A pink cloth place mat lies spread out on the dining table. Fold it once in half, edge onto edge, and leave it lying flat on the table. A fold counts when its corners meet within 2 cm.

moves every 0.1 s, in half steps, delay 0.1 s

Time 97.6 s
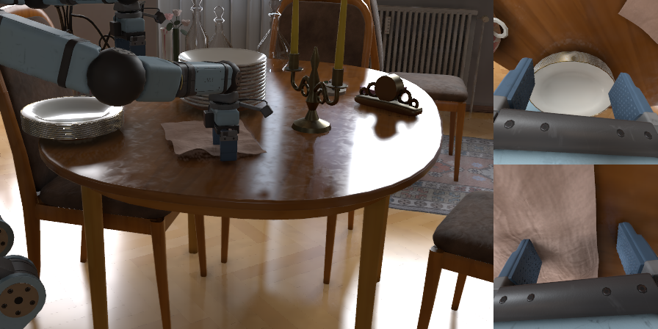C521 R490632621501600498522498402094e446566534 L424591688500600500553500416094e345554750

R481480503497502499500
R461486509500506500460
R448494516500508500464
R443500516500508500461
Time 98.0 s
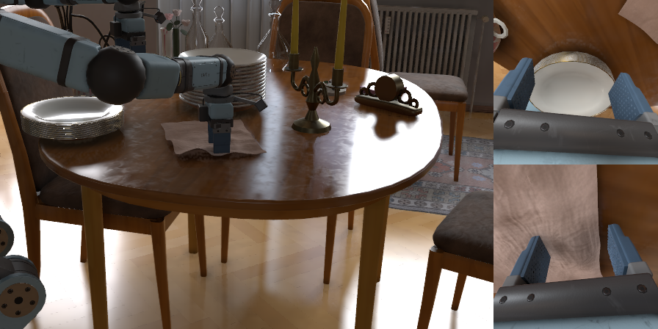C521 R485628622500600497519497402062e446565533 L424591688500600500553500416094e345554750

R442500517500508500500
R442500517500506500480
R447504514498506501500
R457508512498506501500e501502504
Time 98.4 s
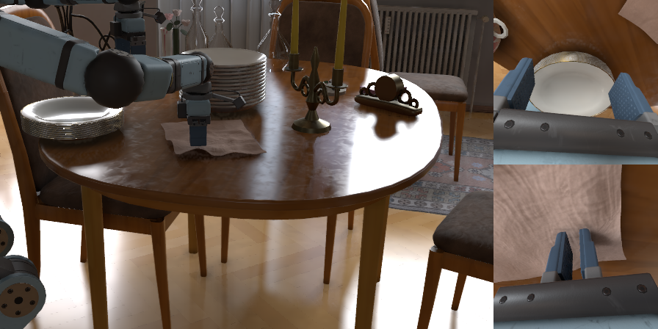C521 R472628626501600497514497401003e445566532 L424591688500600500553500416094e345554750

R476516507e501502504
R491522504
R498516501
R500506500
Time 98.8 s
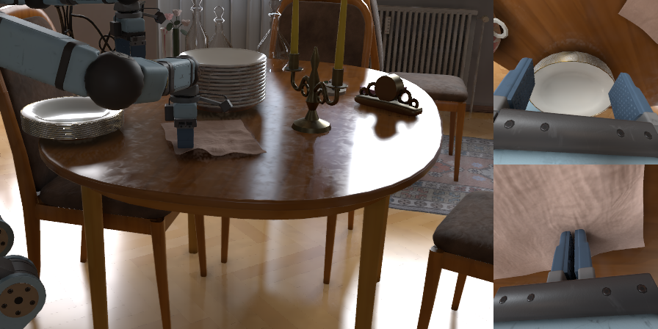C521 R466631627500600496511496401004e445568533 L424591688500600500553500416094e345554750

hold
hold
hold
hold
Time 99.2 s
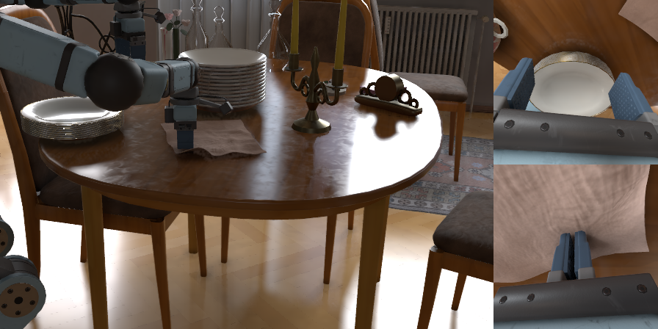C521 R466632627500600496511496401004e445568533 L424591688500600500553500416094e345554750

hold
R500502500
R500504500502500499500
R500504500
R500506500
R501506494500500500518
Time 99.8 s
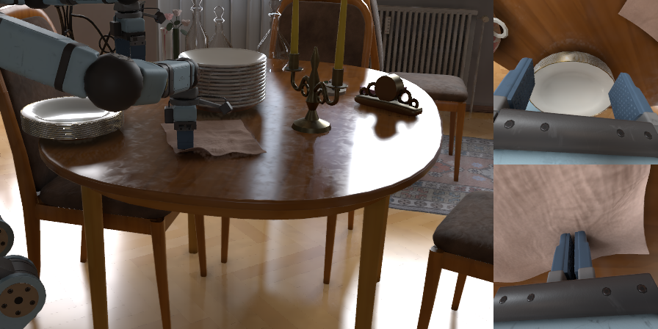C521 R466632627501600497511497401004e445568532 L424591688500600500553500416094e345554750

R503506486
R503506479498500501535
R503508479
R501508480500500500518
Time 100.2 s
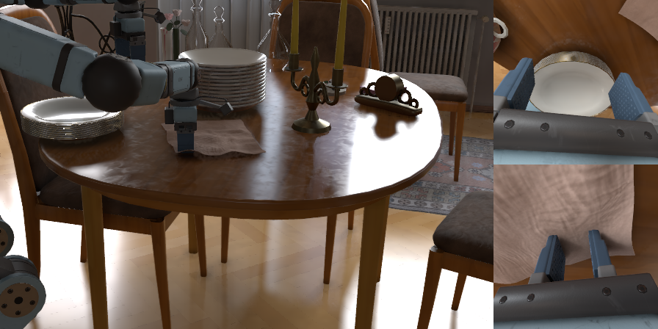C521 R466632625500600497511497401040e444568530 L424591688500600500553500416094e345554750

R502508477
R502508477498500501518
R503506476
R503506479497500499518
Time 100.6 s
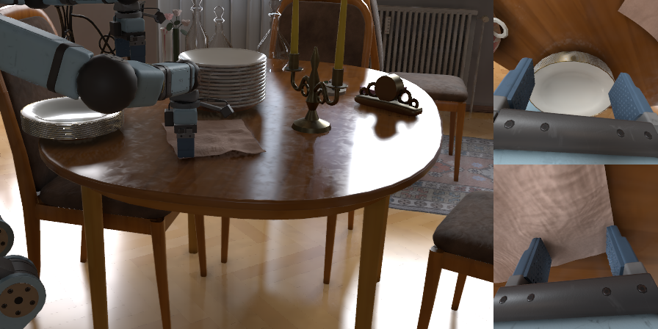C521 R467632620500600498511498401076e443567526 L423591688500600500553500416094e345554750

R503506476
R501508483
R501508490
hold
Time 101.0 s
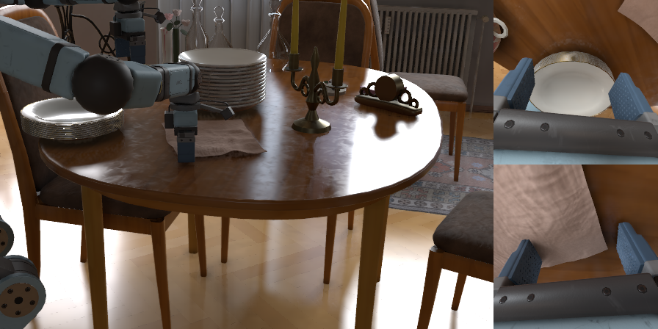C521 R467632617500600498511498401094e442567522 L423591688500600500554500416094e345554750

hold
hold
hold
R501484497497500499500
R501466497
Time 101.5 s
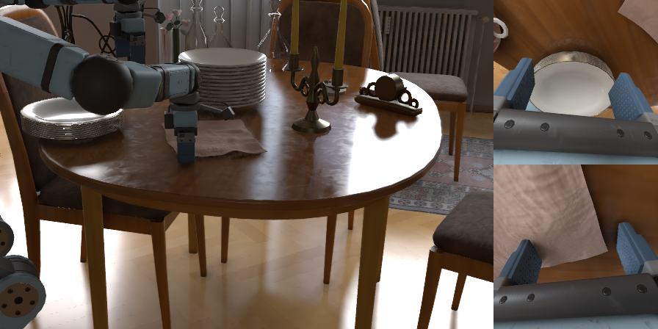C521 R467632616500600498511498401094e442567522 L424591688500600500553500416094e345554750

R497444502
R488430508
R472430523500498500500
R456434539500496500500
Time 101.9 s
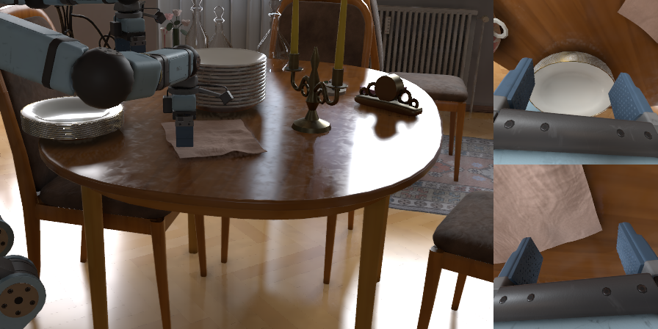C521 R466620617500600497511497401094e443563521 L424591688500600500554500416094e345554750

R445438547501494502500e515482533
R440440550501494502500e516482538
R436440552501494502500e516484542
R438440551503494501500
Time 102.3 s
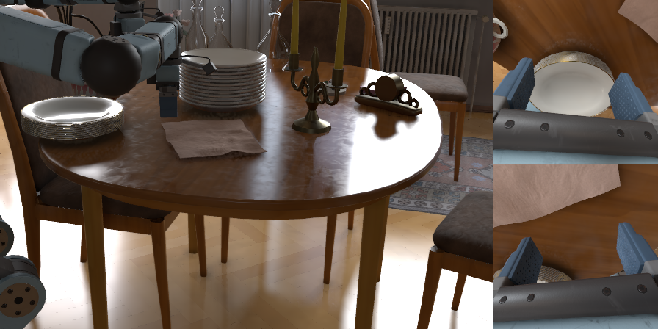C521 R454606627500600498515498401094e445559528 L424591688500600500553500416094e345554750

R439440553503494501500
R439442553501494502500
R443444548500494500500
R448452542502494499500
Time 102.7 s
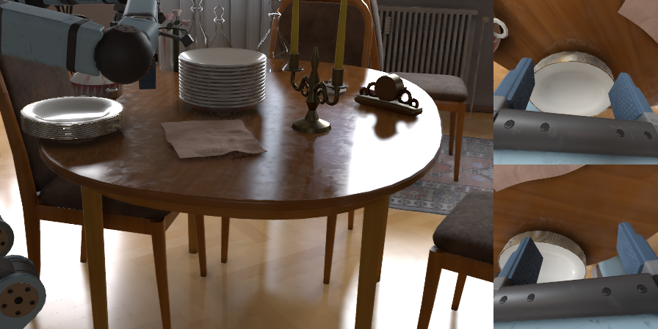C521 R440592638500600500520500402094e449556539 L424591688500600500554500416094e345554750

R462464533
R476476521501498502500
R488488511
hold
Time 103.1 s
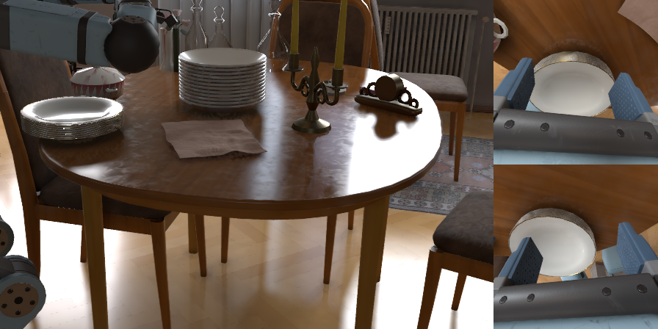C521 R431584646500600500523500403094e450554548 L424591688500600500553500416094e345554750

R500500500
hold
R504502499500500500496
R518510498
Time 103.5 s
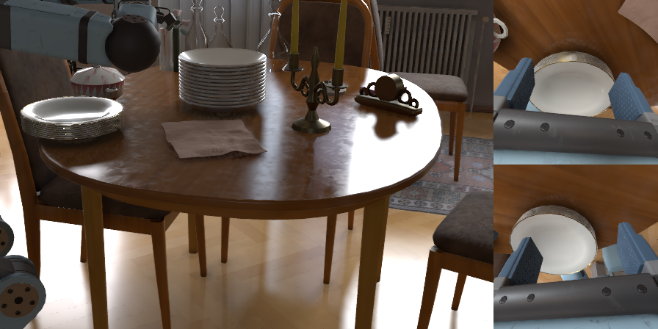C521 R431583646500600501523501403094e450554549 L424591688500600500554500416094e345554750

R536520496500500500487
R557530491
R574538489500498500491e497504481
R584544489e497504481
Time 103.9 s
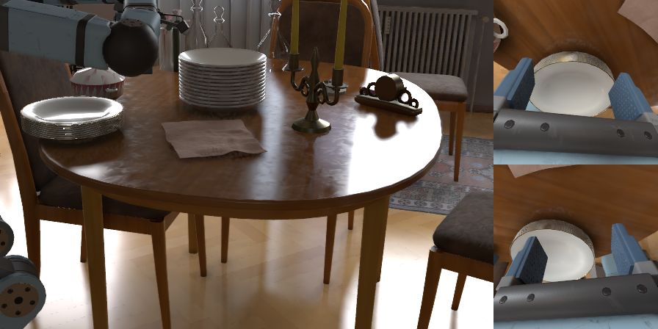C521 R441589645500600500523500403072e450555546 L424591688500600500553500416094e345554750

R589546489500500500490
R590548488
R590546488499500498491
R590546488
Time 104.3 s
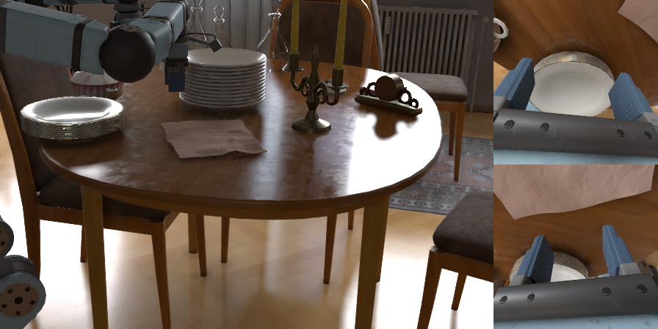C521 R461599642499600500524500403053e449557543 L424591688500600500553500416094e345554750

R590546488502500499490
R589546489502498499500
R589546489499498498491
R589548489e502506525
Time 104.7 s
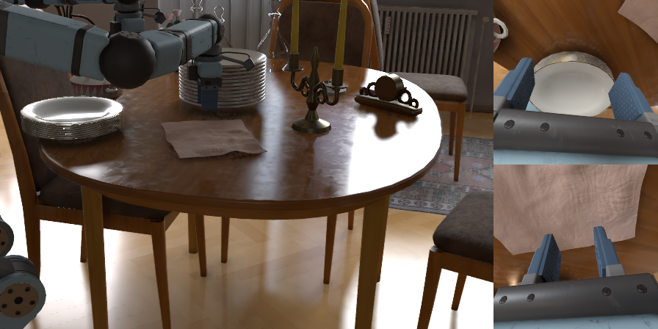C521 R481609639499600500525500403034e449561544 L424591688500600500553500416094e345554750

R589546489502500499492
R580544490
R565544493499500498500
R541544497
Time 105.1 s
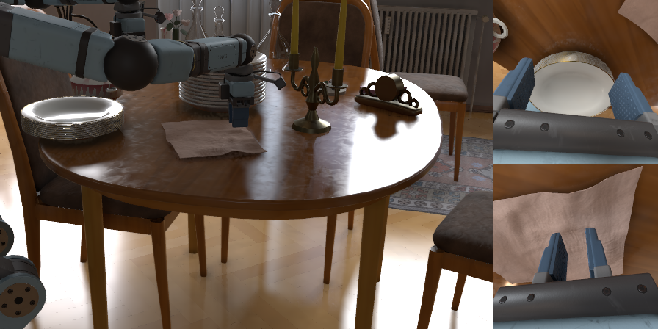C521 R499620637499600500525500403026e449563550 L424591688500600500554500416094e345554750

R520546501
R507544500
R503536501
R500520500
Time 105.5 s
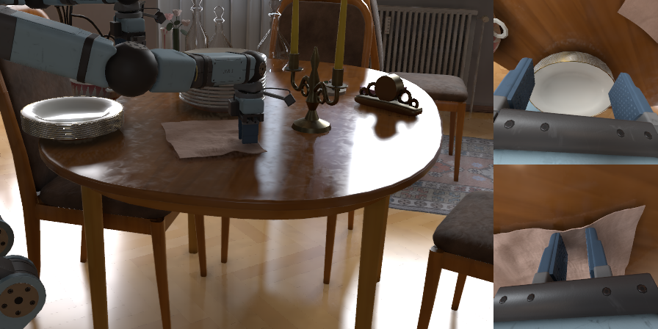C521 R504630636500600499525500403026e448567555 L424591688500600500553500416094e345554750

R498506501
hold
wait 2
R500502500
R500506500502500499500
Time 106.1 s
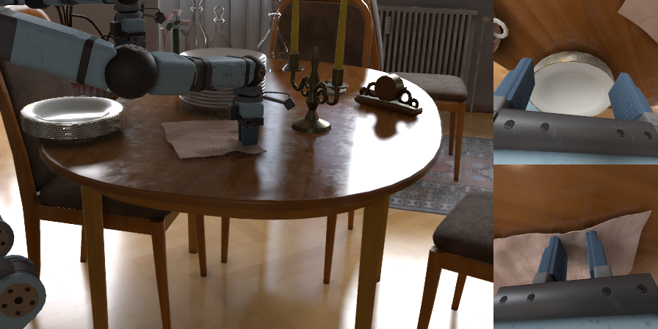C521 R504631637500600499525500403026e448568555 L424591688500600500553500416094e345554750

R500510500
R500510500500500500523
hold
R500510500
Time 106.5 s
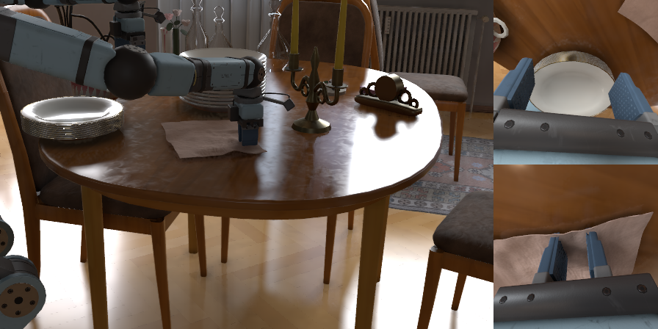C521 R504632637501600500525500403026e447569555 L423591688500600500553500416094e345554750

hold
hold
hold
R501510497501500502523
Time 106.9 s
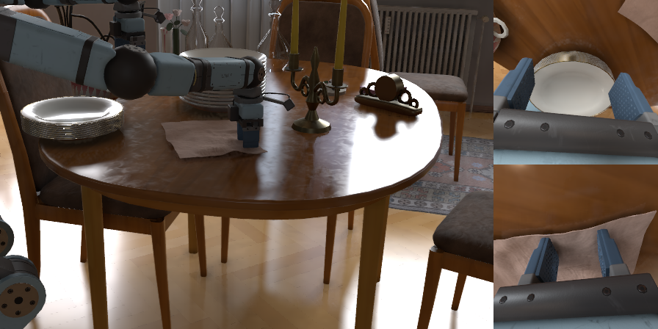C521 R504632637501600500525500403048e447569556 L423591688500600500553500416094e345554750

hold
R501510497
hold
R501510497500500500523
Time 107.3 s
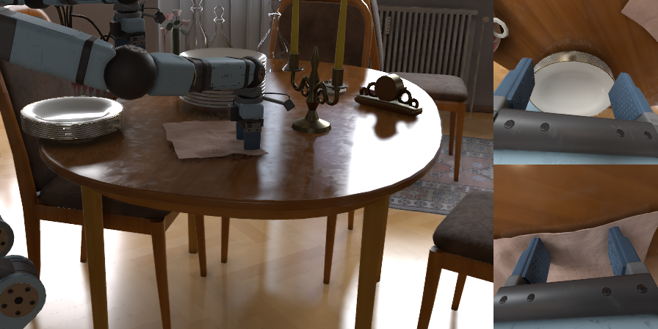C521 R504632637500600500525500403071e447569556 L423591688500600500553500416094e345554750

hold
hold
hold
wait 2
R502486499
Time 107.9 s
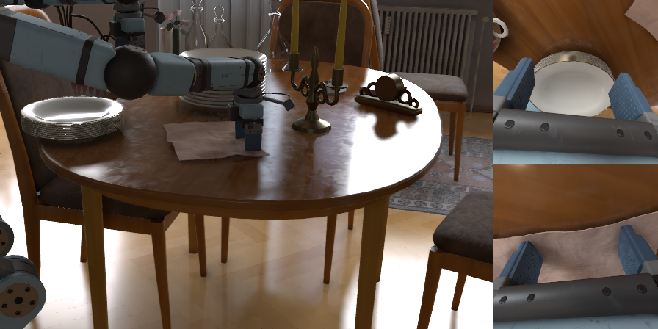C521 R504632637500600500525500403093e447569556 L423591688500600500553500416094e345554750

R501468497
R494446499
R481432501
R459432503
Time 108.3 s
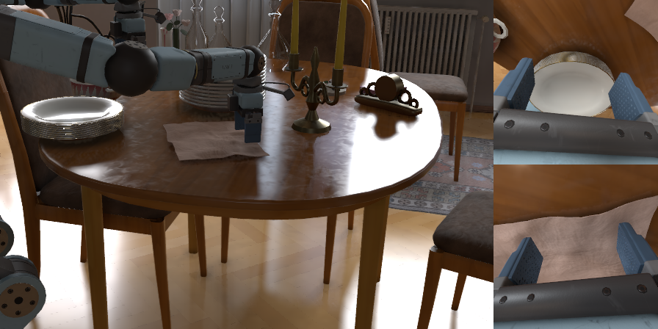C521 R503623636500600500525500403094e448566554 L424591688500600500553500416094e345554750

R434442506
R420452506e502482467
R411454507e502480470
R407454509
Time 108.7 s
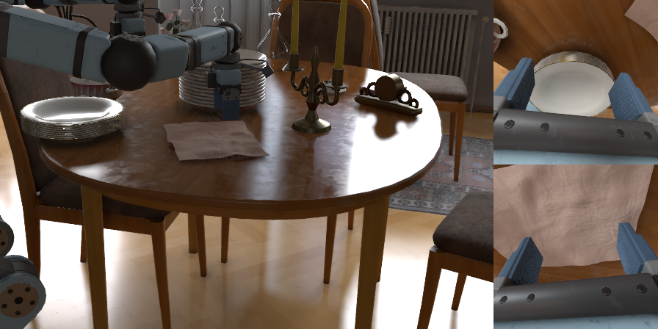C521 R488611638501600500525500403094e449562546 L424591688500600500553500416094e345554750

R406454507
R408456506
R409454508
R407454509
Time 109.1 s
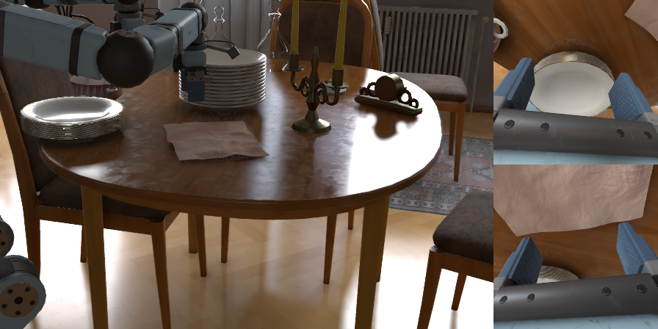C521 R467600639501600501525500403094e448559541 L424591688500600500553500416094e345554750

R407454509e504484502
R407454509e504482507
R409454508
R413458507
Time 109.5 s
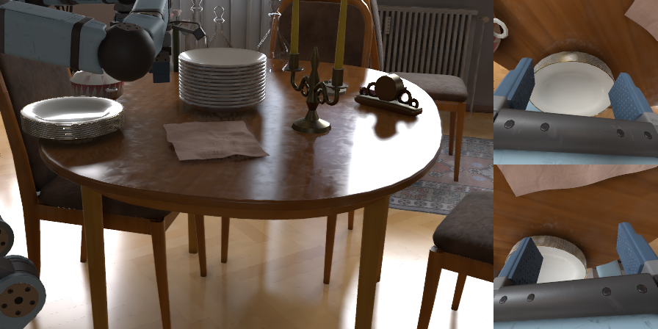C521 R446590641501600501525500403094e449556541 L424591688500600500553500416094e345554750

R421462507
R441472506
R462482504
R479490502
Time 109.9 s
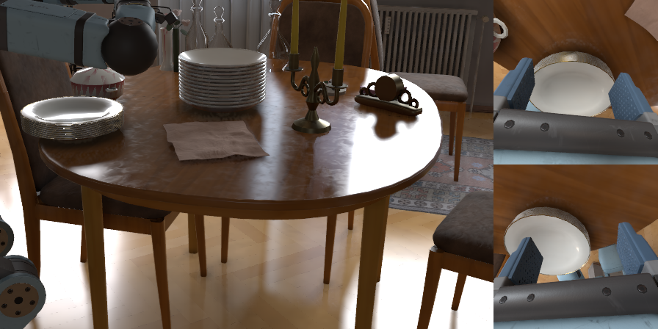C521 R431582642501600501525500403094e450554545 L424591688500600500553500416094e345554750

hold
hold
hold
R512516499
R526532499
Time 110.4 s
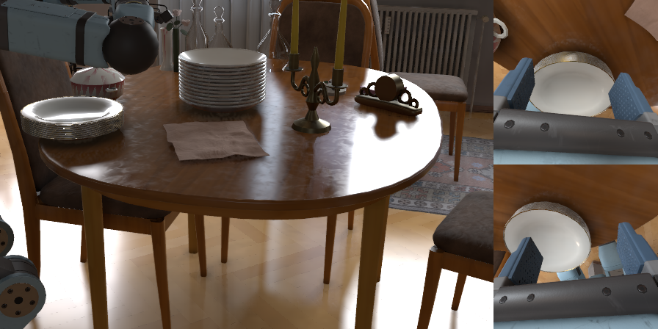C521 R430581642500600500525500403094e450554546 L424591688500600500554500416094e345554750

R541548497
R552560494
R559568494500498500500e494520480
R562572495e494518484
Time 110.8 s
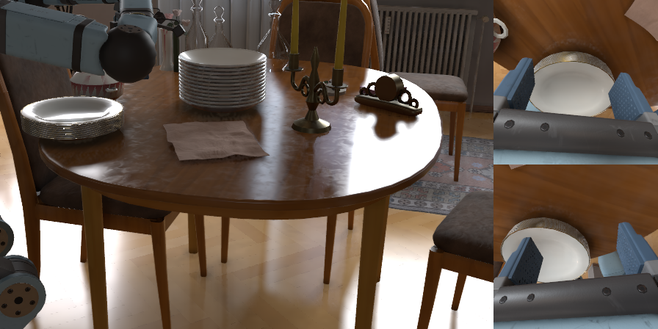C521 R438591641500600500525500403094e449558543 L424591688500600500554500416094e345554750

R562574495e494520492
R560574493
R560572493500500500500
R556570494
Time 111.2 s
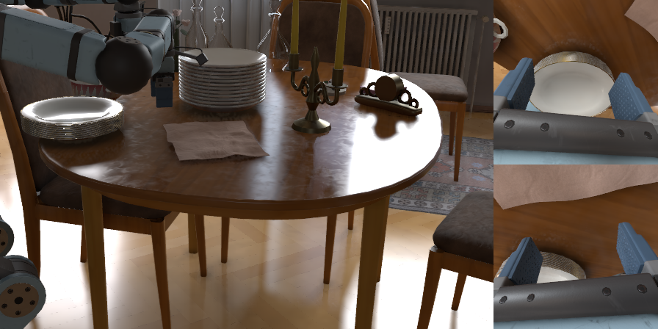C521 R452608640500600500525500403094e448563540 L424591688500600500553500416094e345554750

R541564497
R525556498
R513550498
R504548499
